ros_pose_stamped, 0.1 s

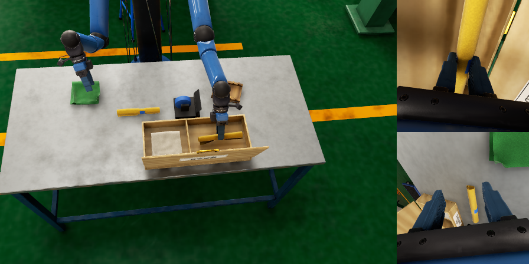R 540 -323 1009, 51 18 -84, -86 4 -51, 60. L 846 243 946, 56 -3 -83, 82 -4 56, 23. Base. Camera 1534 -88 2312, -46 15 -88, 18 98 8
right_pose: {position: {x: 0.5403, y: -0.3233, z: 1.0086}, orientation: {x: -0.681, y: 0.677, z: -0.121, w: 0.252}}
right_gripper: {position: 0.0599}
left_pose: {position: {x: 0.8465, y: 0.2433, z: 0.9460}, orientation: {x: 0.693, y: 0.658, z: 0.203, w: 0.215}}
left_gripper: {position: 0.0227}
base: {forward: 0.0000, left: 0.0000, turn_left: 0.000}

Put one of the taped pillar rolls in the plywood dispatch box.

right_pose: {position: {x: 0.5398, y: -0.3235, z: 1.0088}, orientation: {x: -0.680, y: 0.677, z: -0.122, w: 0.253}}
left_pose: {position: {x: 0.8476, y: 0.2430, z: 0.9307}, orientation: {x: 0.692, y: 0.657, z: 0.206, w: 0.216}}
left_gripper: {position: 0.0009}
base: {forward: 0.0000, left: 0.0001, turn_left: 0.000}
